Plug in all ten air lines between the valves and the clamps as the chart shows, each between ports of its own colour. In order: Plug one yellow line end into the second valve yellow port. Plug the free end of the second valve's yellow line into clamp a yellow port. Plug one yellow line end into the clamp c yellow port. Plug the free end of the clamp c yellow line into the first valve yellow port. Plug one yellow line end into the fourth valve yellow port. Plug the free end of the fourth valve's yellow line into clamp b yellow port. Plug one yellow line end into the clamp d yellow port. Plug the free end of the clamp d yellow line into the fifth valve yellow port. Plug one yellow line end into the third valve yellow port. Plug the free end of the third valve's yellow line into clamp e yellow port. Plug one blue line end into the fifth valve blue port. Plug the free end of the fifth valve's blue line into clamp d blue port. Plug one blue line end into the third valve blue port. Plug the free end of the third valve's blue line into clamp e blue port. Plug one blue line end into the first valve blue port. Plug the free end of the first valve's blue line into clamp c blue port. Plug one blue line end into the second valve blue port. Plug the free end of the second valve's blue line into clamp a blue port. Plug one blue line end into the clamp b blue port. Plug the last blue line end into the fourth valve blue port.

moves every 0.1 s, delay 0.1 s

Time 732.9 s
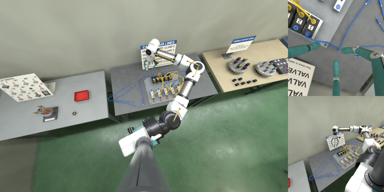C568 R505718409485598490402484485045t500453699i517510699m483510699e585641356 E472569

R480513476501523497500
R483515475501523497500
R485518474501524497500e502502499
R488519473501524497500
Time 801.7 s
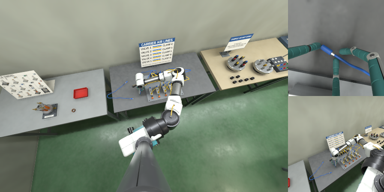C568 R487781380500600495511505599035t500455699i511507701m489506701e567668364 E472569

Rt500498500i496497499
Rt500497501
Rt500498502i498499499
Rt500500502
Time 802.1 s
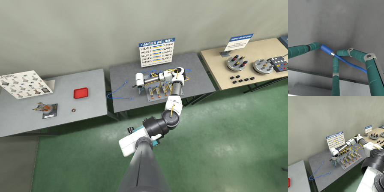C568 R487781380500600495511505599030t500452699i508504700m492504700e567668363 E472569

Rt500502502
Rt500504501
Rt500504500
Rt500504498
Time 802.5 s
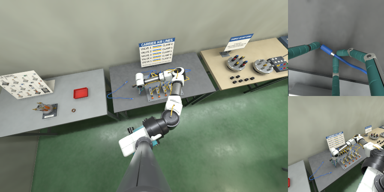C568 R487780380499600495511505599030t500453701i507504700m492504700e567668364 E472569

Rt500500498i502502500m498502500
Rt500498498i504503500m496502500
Rt500497498
Rt500498500
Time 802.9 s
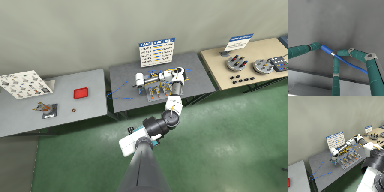C568 R487781380500600495511505599034t500453699i510506700m490506700e567668363 E472569

hold
Rt500502502
Rt500503503
Rt500503502
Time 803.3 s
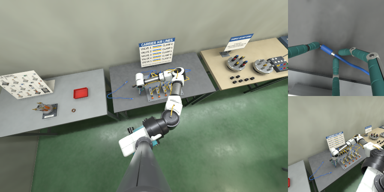C568 R487781380500600495511505599037t500452699i511507700m489506700e567668363 E472569

Rt500504501
Rt500503499
Rt500501498
Rt500497498
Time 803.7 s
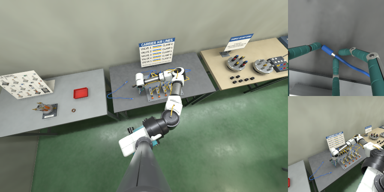C568 R487781380500600495511505599034t500455700i511507700m489506700e567668363 E472569

Rt500496498
Rt500496498
Rt500499500
R499498498t500501501
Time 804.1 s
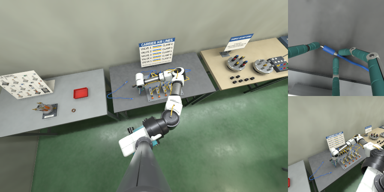C568 R487781380500600495511505599037t500451698i511507700m489506700e567668363 E472569

R499498497t500502502
R499498497
R499498497
hold
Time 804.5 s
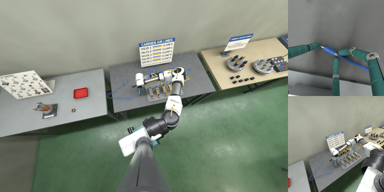C568 R487781379500600495511505599036t500453700i511507700m489506700e567668363 E472569

hold
Ri498499500m502499500
Ri494497500m506497500
hold
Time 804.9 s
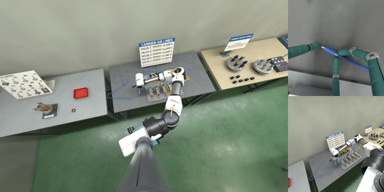C568 R487781379500600495511505599035t500453700i510506700m490506700e567668363 E472569

hold
Ri495497498m505498498
Ri493496497m507497497
Ri492496496m509497496
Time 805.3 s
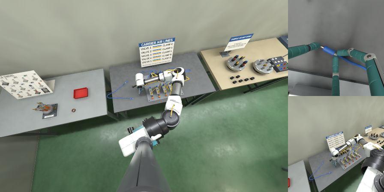C568 R487780379500600495511505599030t500453700i508504700m492503700e567668363 E472569

Ri490496496m510498496
Rt500501500i489497496m512500496
Ri487499496m513501496
hold
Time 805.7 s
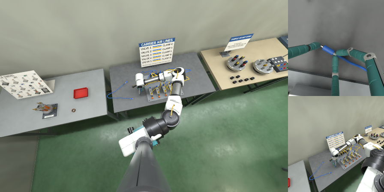C568 R487780379500600495511505599029t500452700i508503700m493502699e567668363 E472569

hold
Ri505502499m495503499
Rm495502499
Ri505502499m495502499
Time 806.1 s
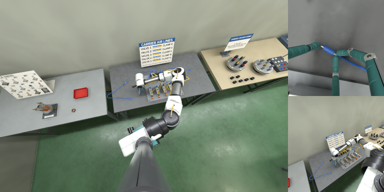C568 R487781379500600495511505599030t500453700i508504700m492504699e567668363 E472569

Ri507504500m493504500
Ri506504501m494505501
hold
hold
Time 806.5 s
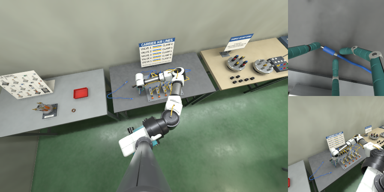C568 R487781379500600495511505599042t500453700i516508699m484508699e567668363 E472569

Ri500501500
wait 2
R500495500
R500491501
R500487502
R501487501
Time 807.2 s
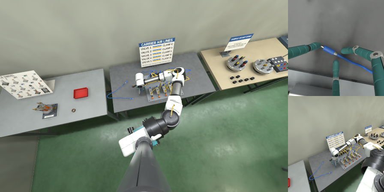C568 R487779380499600495511505599045t500453700i517510700m483510699e568667363 E472569

hold
R500495500
hold
hold
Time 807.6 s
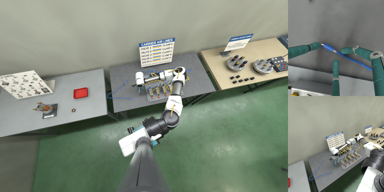C568 R487776380500600495511505599045t500453700i517510700m483510699e568666363 E472569

hold
R500502500500499500500
R500506500
R500509501
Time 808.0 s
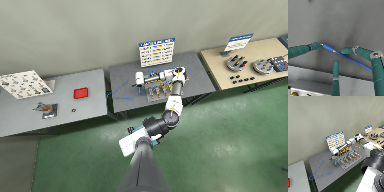C568 R487777381500600495511505599045t500453700i517510700m483510699e568666363 E472569

R500509500
R500507499
R500505498
hold
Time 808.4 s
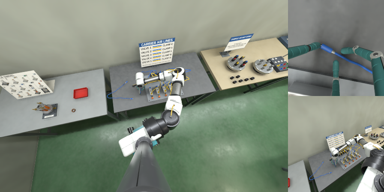C568 R487780381500600495510505599045t500453700i517510700m483510699e567668363 E472569

R499501498
Rt500500499
hold
Rt500501499
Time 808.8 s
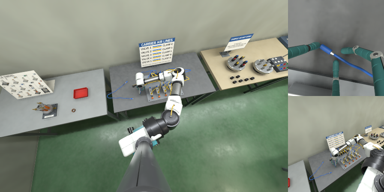C568 R487781381500600495510505599045t500453699i517510700m483510699e567668363 E472569

Rt500499500i498499500m502499500
Rt500501501i495497501m505497501
Rt500502502i495497501
Rt500503502i494497500m506497500
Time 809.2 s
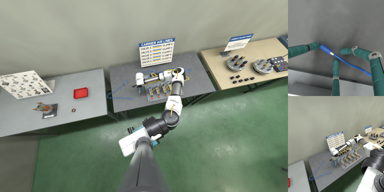C568 R487781381500600495510505599041t500452699i514508700m486508700e567668363 E472569

R500499499t500503502i493496499m507496499
R500499499500500500500t500503500i494497499m506496499
Rm504498500
Rt500500498
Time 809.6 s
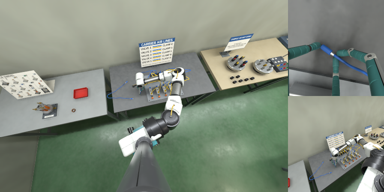C568 R487781381499600495510506599027t500455701i506504699m494503699e567668363 E472569

Rt500497498
Rt500497498
Rt500497499
Rt500500501
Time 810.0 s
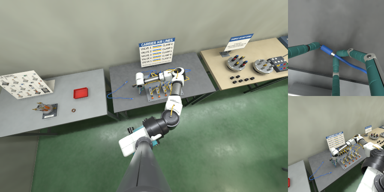C568 R487781381499600495510505599029t500451698i506504699m494503700e567668363 E472569

Rt500501501
Rt500502501
hold
hold
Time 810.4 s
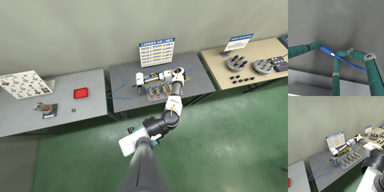C568 R487781381499600495510505599028t500453699i506504699m494503700e567668363 E472569

R500499500497500500500
R500498501493500501500
R500497502489500501500
R500497502485500502500
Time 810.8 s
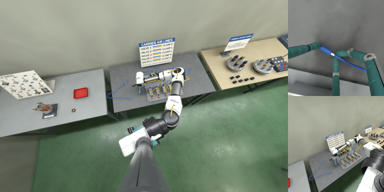C568 R487781381499599488510512599028t500453700i506504699m494504700e566668364 E472569

R500498503481500502500
R500499503478500502500e479505505
R499499503477500502500
R499499503476500502500
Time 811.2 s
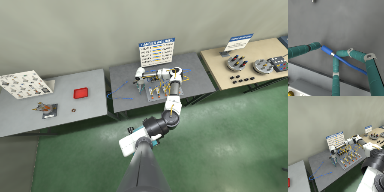C568 R487780381497593465510536593028t500453700i506504699m494504700e560669365 E472569

R499500503476500503500
R500501504477500503500
R500501504479500503500
R500501503481499502500
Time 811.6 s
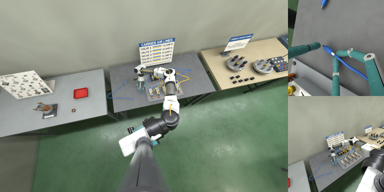C568 R487780381494580440508560579028t500453700i506504699m494504700e548677366 E472569

R499500501485499501500
R500500499489500501500
hold
R501499498
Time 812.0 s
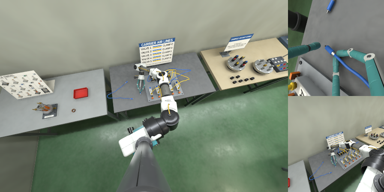C568 R487780380492570429507572569028t500453700i506504699m494504700e537683364 E472569

hold
hold
Rt500502500
Rt500509501
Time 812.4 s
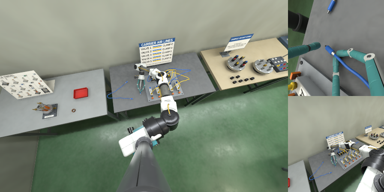C568 R487780381492569428507572569028t500453700i506504699m494504700e536683364 E472569

Rt500506502
Rt500506502
Rt500507501
Rt500509500
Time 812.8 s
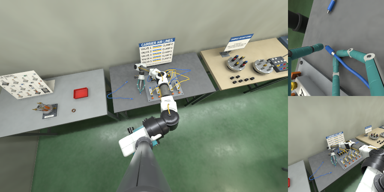C568 R487780381492570429507572569022t500462702i506504699m494504700e536683364 E472569

Rt500509500
Rt500509500
Rt500509499
Rt500509499
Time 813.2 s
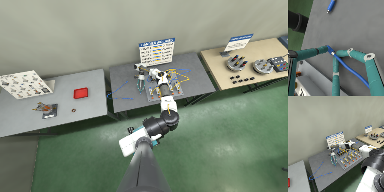C568 R487780381492570429507572569013t500476701i506504699m494504700e536683364 E472569

Rt500509499
Rt500508499
Rt500508499m501499499
Rt500508499i498498500m501498498
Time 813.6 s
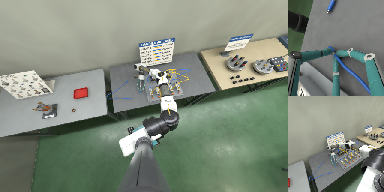C568 R487780381492570429507572569008t500484700i506504700m494504700e536683364 E472569

Rt500508499m502496498
Rt500509499i496495499m503495498
Rt500510497i495493497m504494498
R500498497t500512496i495491496m505493498
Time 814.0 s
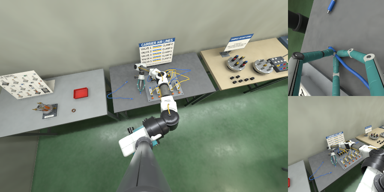C568 R487780381492569428507572569007t500487701i506505701m493504700e536683364 E472569

hold
hold
hold
hold
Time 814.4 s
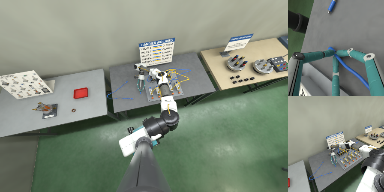C568 R487780381492569428507572569004t500489700i507504700m494503700e536683365 E472569

Rt500508497i491495496m508496497
R500498498t500514494i483490492m516491492
R500491498t500520492i476486488m523487489
R500483498t500514495i483489492m516490493
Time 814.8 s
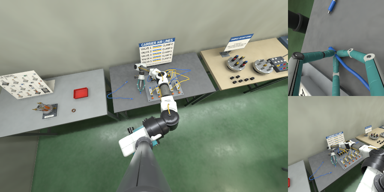C568 R487780380492569428507572569004t500490699i506504700m494504699e536683365 E472569

R500476499
R500476499
R499482498
hold
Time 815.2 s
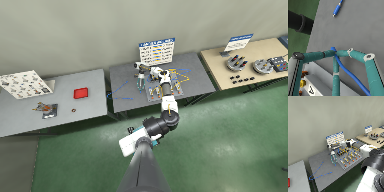C568 R487772381492570429507572569003t500490699i506504700m495504699e541679366 E472569

hold
R500498498
hold
hold
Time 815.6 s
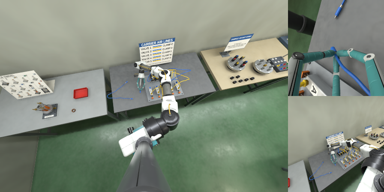C568 R487771380492570429507572569003t500490699i506504700m495504699e542678366 E472569

hold
hold
hold
R500497498
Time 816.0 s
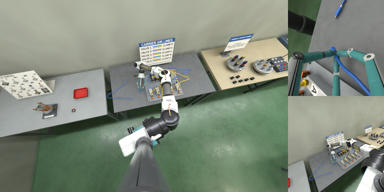C568 R487771380492570429507572569003t500490699i506504700m495504699e542678366 E472569

R500489498503497500500e502490503
R499479498507495500500
R499465497511491500500
R500455496514489500500
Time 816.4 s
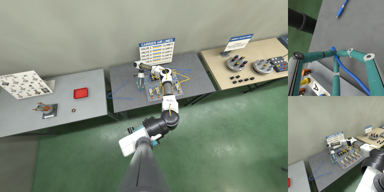C568 R487766380496574433503567574003t500490699i506504700m495504699e546672367 E472569

R500448495516487500500
R501448495518486501500e530461500
R503454495518486502500
R506463494518486503500
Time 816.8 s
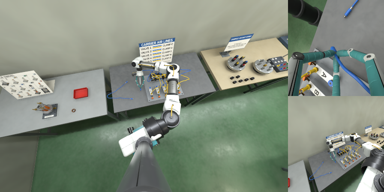C568 R488750381505586450489550586003t500490699i506504700m495504699e557659367 E472569

R510476494518486504500
R513487495518485505500
R515494496517485506500
R515497497517485506500
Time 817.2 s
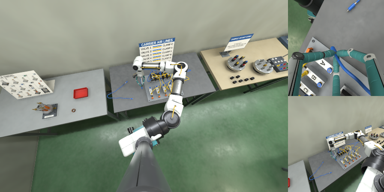C568 R493745381507595471471530591003t500490699i506504700m495504699e569653364 E472569

R516498498517485507500
R516498499517485508500
R517498499516485509500
R517498499516485510500
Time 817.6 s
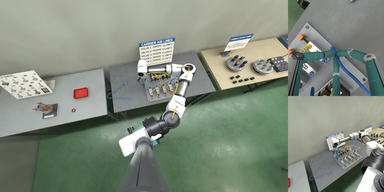C568 R498745383501600491454508588003t500490699i506504700m495504699e582653358 E472569

R517499500515485510500
R517499500515486511500
R516500501514486511500
R516501500512488510500
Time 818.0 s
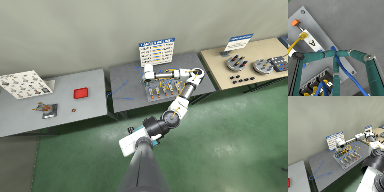C568 R503745385488599508439486578003t500490699i506504700m495504699e596655349 E472569

R517504501509491507500
R519506503505495504500
R520507503502498502500
R521507504
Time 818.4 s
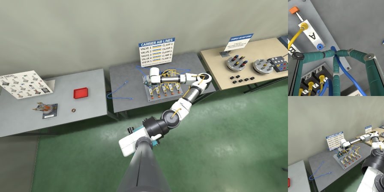C568 R507746386481597515434476572003t500490699i506504700m495504699e603656343 E472569

R521506503
R520506503
R514503501
R507501500
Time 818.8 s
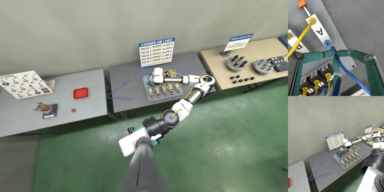C568 R515749388481597515434476572003t500490699i506504700m495504699e608656338 E472569

hold
R499499499
hold
hold
hold
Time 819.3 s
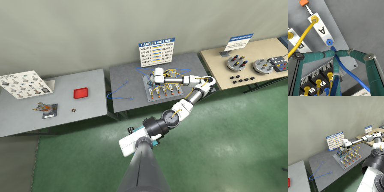C568 R516749388481597515434476572003t500490699i506504700m495504699e609656337 E472569

R499499499
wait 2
R499505497502500500500
R500511496503500500500
R500516494504500500500
